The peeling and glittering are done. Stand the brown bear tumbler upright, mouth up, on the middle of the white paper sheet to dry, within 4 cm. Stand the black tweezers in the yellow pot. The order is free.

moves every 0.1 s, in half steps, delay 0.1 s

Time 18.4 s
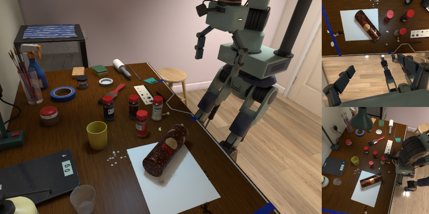C534 R550566408501600500442501582138e592463477

hold
R496508498
R489522493497498502491
R477542486493492507500
R468558480488486515483
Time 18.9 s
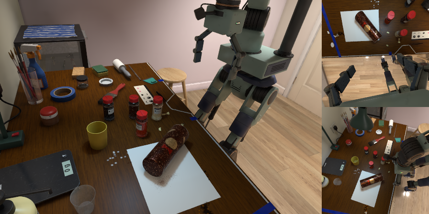C534 R548570407499600498441501581132e591464476

R461570475481484519500
R456576471480482520491
R451580472480480520500
R450582470478480521500
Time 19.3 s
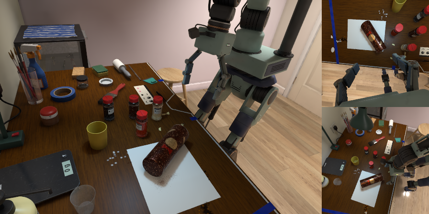C534 R539586401488598485431503572114e588466473

R448582471478478521500
R448582471478478521500
R450580473477480519500
R456574476478482518500
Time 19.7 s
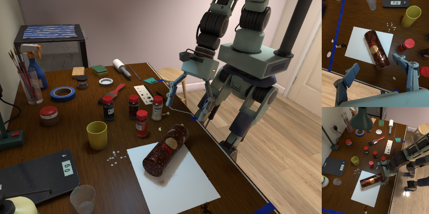C534 R528604395477591467420502560114e579473467

R464564480480484517500
R473556484484486515500
R483542487489490509500
R489528490493494504500
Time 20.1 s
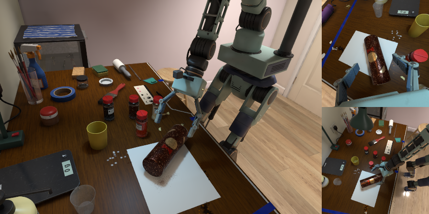C534 R521617391472583452414500551114e565483464

R494516494
R497506499
hold
hold
R498514494
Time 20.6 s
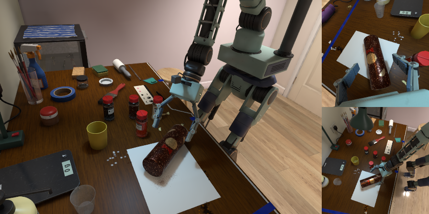C534 R520620389472582450413500549114e561487463

R494528487
R491542482500502500500
R488548481
R491546482
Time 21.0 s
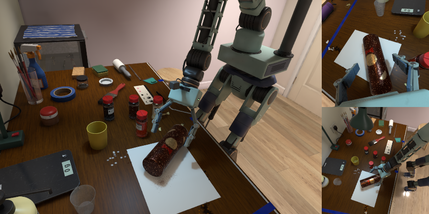C534 R519626387472582450413500549114e559491459

R493540485
R495528489
R496520493
hold
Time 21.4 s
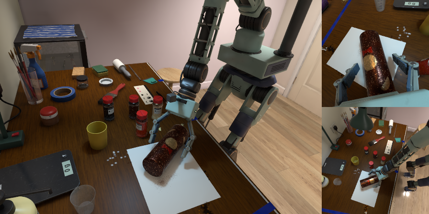C534 R517634384472582450413500550114e557499454

hold
R500500500
R500500500500500500460
R500500500500500500460
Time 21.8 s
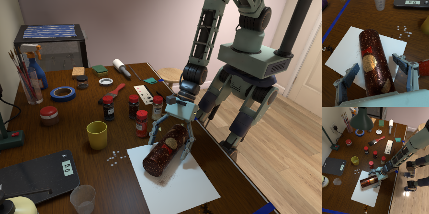C534 R517635383472582450413500550114e557500454

R500500500498500501460
R500500500500500500460
R500500500500500500462
hold
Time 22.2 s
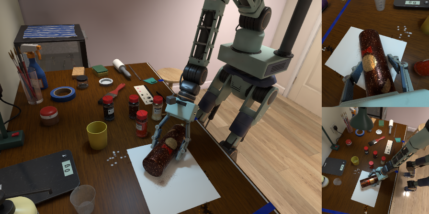C534 R517636383471582450413500550079e557500454

hold
hold
R500492500500502500500
R501474497501504497500
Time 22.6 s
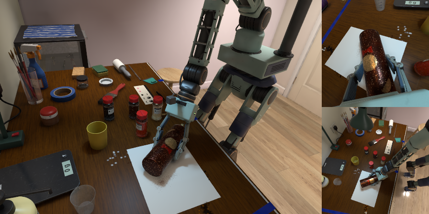C534 R517635383471582450413500550071e557500454

R500462493501508490500
R499462491500516481500
R502468492500522474500
R504472491499524472500
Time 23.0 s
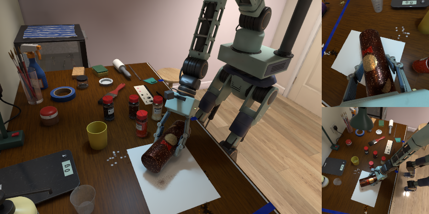C534 R517629382475584453417506556071e558496457

R502476489499526472500
R501480487499526472500
R501480487499526472500
R501480487499524472500
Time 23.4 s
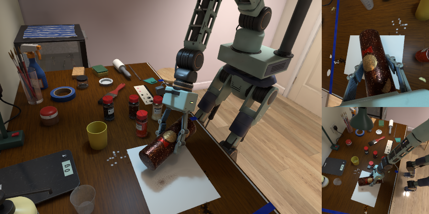C534 R517624380485589457433523571071e556495460

R503482486499524472500
R503484486501526471500
R501484487501526471500
R501484487499524472500
